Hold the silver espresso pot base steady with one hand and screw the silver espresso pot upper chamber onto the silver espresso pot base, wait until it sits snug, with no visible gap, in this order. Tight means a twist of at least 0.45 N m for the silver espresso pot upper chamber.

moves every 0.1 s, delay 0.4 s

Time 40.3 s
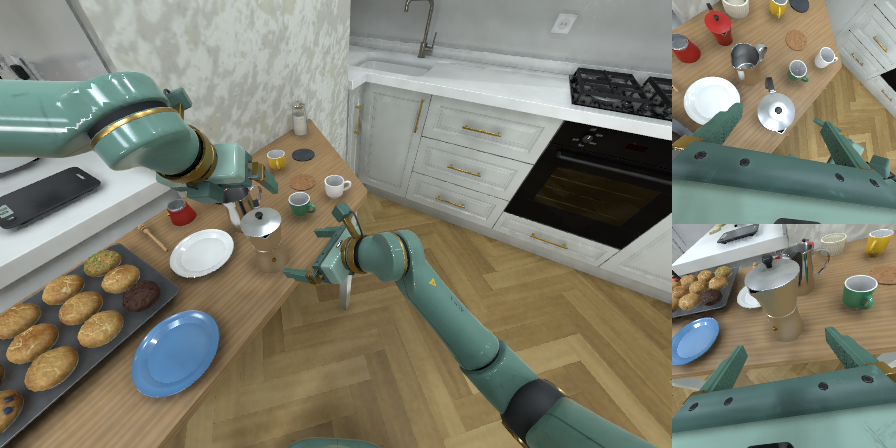C546 R482609332424550541548500588109e570608261 L457571338509582557599489500110e385517283

done
